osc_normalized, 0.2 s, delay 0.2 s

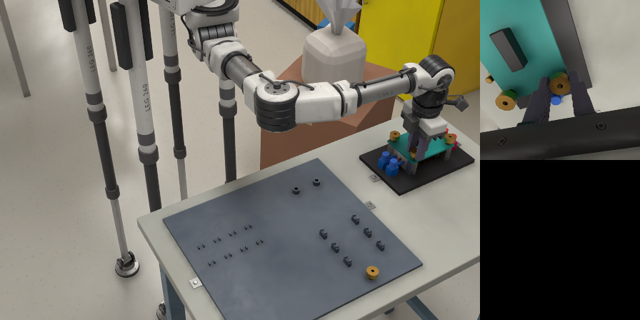R 751 194 78, 0 0 -100, 92 -38 0, 25. Base. Camera 1258 -885 1038, -54 52 -66, 70 72 0

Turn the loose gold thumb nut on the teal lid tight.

[0.002, 0.000, -0.002, 0.005, 0.008, -0.657, 0.71, 0.000, 0.000, 0.000]
